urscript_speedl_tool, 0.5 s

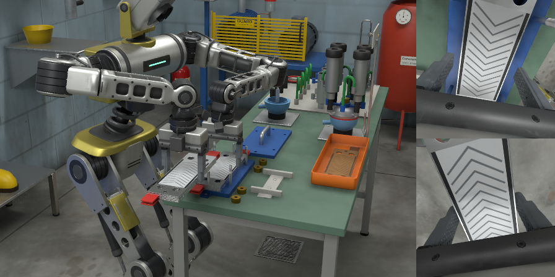R -62 591 1280, -1 100 0, 93 1 -36, 80. L 39 666 1542, 0 100 0, -93 0 36, 90. Base. Camera 708, 0 36 93, 100 0 0

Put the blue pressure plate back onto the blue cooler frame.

speedl(in_tool([0.018, -0.001, 0.002, 0.00, 0.00, 0.00]), a=5) # right
rq_move(94) # right
speedl(in_tool([-0.088, -0.014, -0.106, 0.00, 0.00, -1.15]), a=5) # left
rq_move(163) # left
set_base([0.000, 0.000, 0.000])
